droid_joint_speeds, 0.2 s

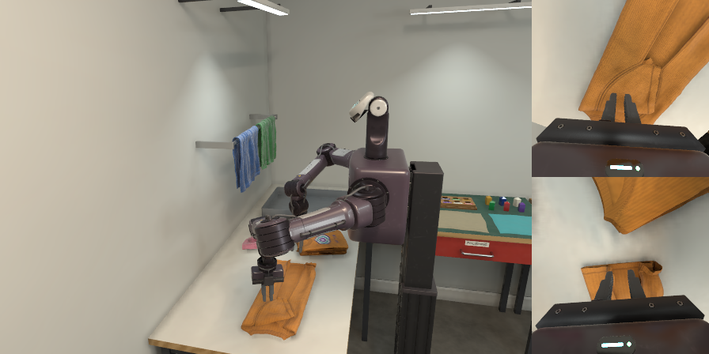R joints 84 54 -107 121 -71 -18 68, 370 -201 879, 6 0 -100, -100 5 -6, 26. L joints 85 42 -108 110 -70 -12 89, 408 158 870, 2 0 -100, -93 -38 -2, 14. Torso joints 775. Base. Camera 73 1306 1713, 26 -92 -31, -96 -26 -4

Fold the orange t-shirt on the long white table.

[0.07, -0.01, 0.08, -0.07, -0.16, 0.29, 0.09, 0.76, -0.06, -0.15, 0.01, -0.44, 0.04, 0.16, -0.26, 0.90, 0.000, 0.000, 0.000, 0.00]
